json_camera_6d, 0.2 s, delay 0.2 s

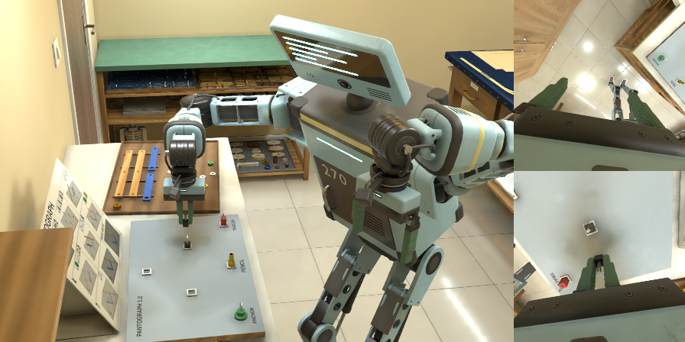R -200 135 1823, -2 88 47, -100 0 -4, 15. L 229 129 1199, -2 88 47, -61 -38 70, 110. Base. Camera 1067, 1 -88 -47
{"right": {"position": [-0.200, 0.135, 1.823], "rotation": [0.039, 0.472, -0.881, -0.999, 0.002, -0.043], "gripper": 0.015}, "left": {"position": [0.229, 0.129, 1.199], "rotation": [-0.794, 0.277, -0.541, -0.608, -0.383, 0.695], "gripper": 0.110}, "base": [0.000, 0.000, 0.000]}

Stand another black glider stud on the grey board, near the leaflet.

{"right": {"position": [-0.235, 0.154, 1.754], "rotation": [0.080, 0.472, -0.878, -0.997, 0.024, -0.078], "gripper": 0.008}, "left": {"position": [0.229, 0.130, 1.198], "rotation": [-0.794, 0.277, -0.541, -0.608, -0.384, 0.695], "gripper": 0.110}, "base": [0.000, 0.000, 0.000]}
